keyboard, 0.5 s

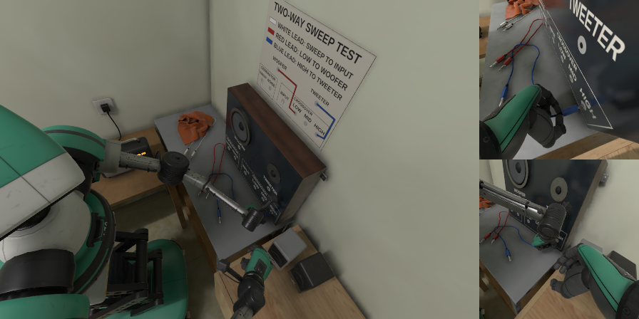R 92 788 194, -21 92 32, 66 -11 74, 19, tips 15 30 124, 21 64 125, 4 64 125, -12 65 122, -28 67 109. L 167 903 377, 54 84 -4, 47 -34 -81, 0, tips 17 -36 107, 19 -53 108, 7 -45 64, -11 -43 57, -22 -42 51. Base. Camera 948, 7 79 61, 100 -8 0

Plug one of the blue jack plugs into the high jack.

L> d15 w9 thumb 1 -5 -2 index 1 4 -3 ring 0 0 -1
